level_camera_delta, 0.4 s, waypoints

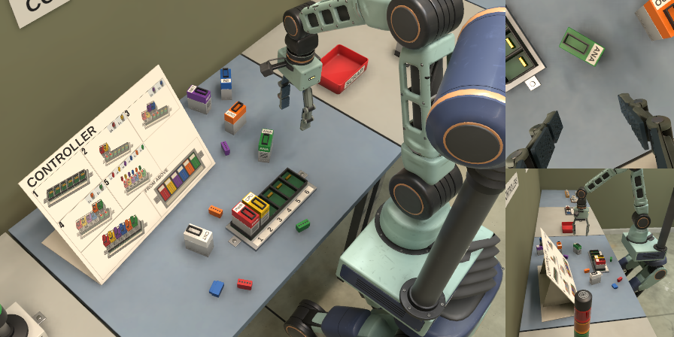R 111 1045 1005, 0 100 0, -56 0 83, 76. Base. Camera 1167, 0 79 62, 100 0 0

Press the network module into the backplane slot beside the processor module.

R354508578501461500500 B500500500
